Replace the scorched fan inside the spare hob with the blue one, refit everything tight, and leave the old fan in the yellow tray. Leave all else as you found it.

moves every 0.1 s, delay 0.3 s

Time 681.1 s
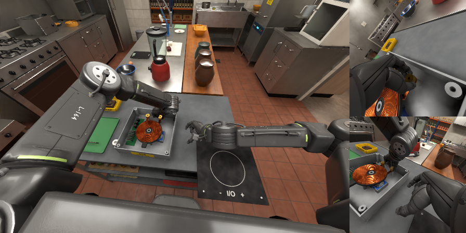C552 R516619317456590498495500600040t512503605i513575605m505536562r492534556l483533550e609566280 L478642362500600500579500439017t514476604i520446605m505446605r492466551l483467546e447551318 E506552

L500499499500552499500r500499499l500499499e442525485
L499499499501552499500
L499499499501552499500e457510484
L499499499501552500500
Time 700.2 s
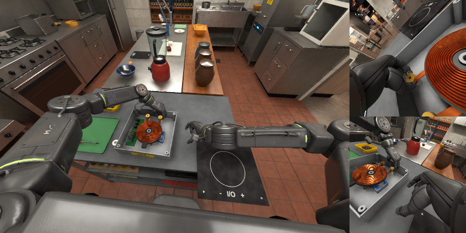C552 R516619317457590498495500600040t512503605i513575605m505536562r492534556l483533550e609566279 L478642362501600500402501518016t513476604i520445606m505448604r491464547l482465543e420571309 E506551

hold
hold
Lt499484495i497512496m500504499
Lt499493498i499505498m500502499
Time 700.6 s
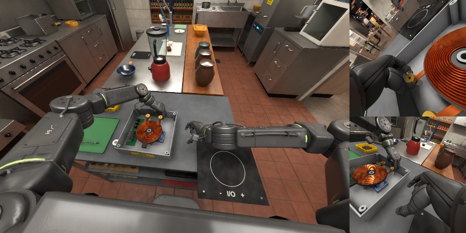C552 R516619317457590498495500600040t512503605i513575605m505536562r492534556l483533550e609566280 L479642362501600500402501518016t513475604i521445606m505447605r491464547l482465543e420571310 E506552

Lt500501500i500499500m500499500
Lt500501500i500499500
Lt500502500i500498500m500498500
Lt500502500i500498500m500497500
Lt500504500i500495500m500495500
Lt500507500i499492500m500490501r500500503l500501501
Li499494500m501493501r500502505l501502504
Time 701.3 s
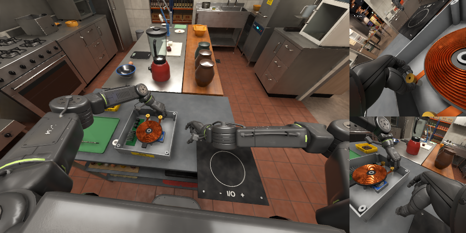C552 R516619317457590498495500600040t512503605i513575605m505536562r492534556l483533550e609566280 L478642362501600500401501517021t513478605i522444606m504446605r491464547l482465543e420571310 E506551

Lt500504500r500501503l500501503
Lr500502505l501501505
Li499500500l500501503
Ll500501503
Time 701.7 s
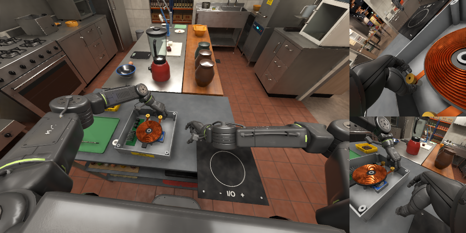C552 R516619317457590498495500600040t512503605i513575605m505536562r492534556l483533550e609566280 L478642362501600500401501517034t513484604i521437606m505438605r491464550l482466544e420571310 E506552

Lr500500502
Ll501500501
Ll501500501
hold
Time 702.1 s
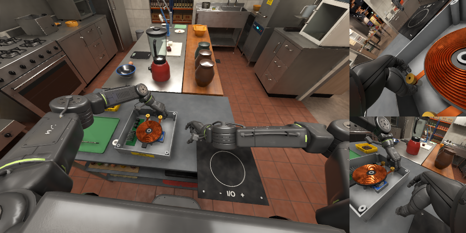C552 R516619317457590498495500600040t512503605i513575605m505536562r492534556l483533550e609566280 L478642362501600500401501517036t513485604i520436606m505437606r491466555l482467549e420571310 E506552

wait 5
L501485498
L500470497500499500500t500502500i500498500m500497500
L493459493500494500500t500507500i500493500m500492500
L483458488500488500500e464473487
L467470479500477500500e449472476
L453483470500467500500
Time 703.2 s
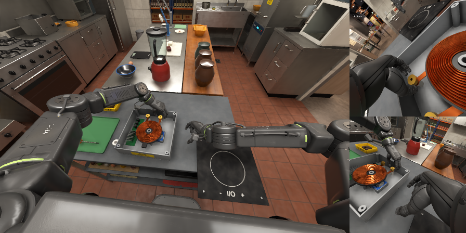C552 R516619317457590498495500600040t512503605i513575605m505536562r492534556l483533550e609566280 L479639362501600500401501517037t513486604i520436606m505436606r491466556l482467550e419569310 E506551

L444493463500460500500
L441497460500457499500
L440498459499456499500
L441499458499456499500
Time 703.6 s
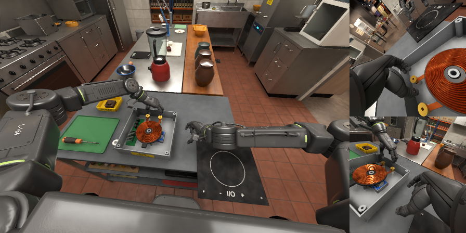C552 R516619317456590498495500600040t512503605i513575605m505536562r492534556l483533550e609566280 L470628357499600501400499496050t513492604i520429606m505429606r491466556l482467550e403560303 E506551

L442498458499455499500
L443499459499455499500
L442498460500455499500
L441499460500455500500
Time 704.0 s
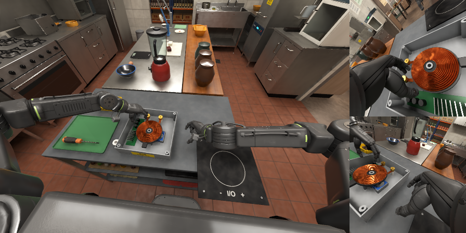C552 R516619317457590498495500600040t512503605i513575605m505536562r492534556l483533550e609566280 L450628345499600501414499450050t513492604i520429606m505429606r491466556l482467550e384554284 E506552

L442502462500455500500
L447507466500458500500
L461520475500470500500
L476532484500483501500
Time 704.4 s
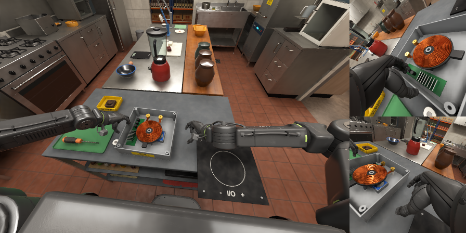C552 R516619317457590498495500600040t512503605i513575605m505536562r492534556l483533550e609566280 L431628332500600500448500415050t513492604i520429606m505429606r491466556l482467550e374554260 E506551

L489529492
L496519496
hold
hold
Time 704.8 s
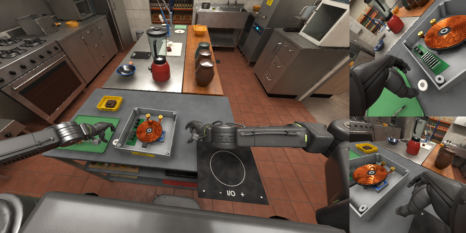C552 R516619318457590498495500600040t512503605i513575605m505536562r492534556l483533550e609566281 L417633324501600500483500402050t513492604i520429606m505429606r491466556l482467550e372555248 E506552

hold
hold
hold
hold
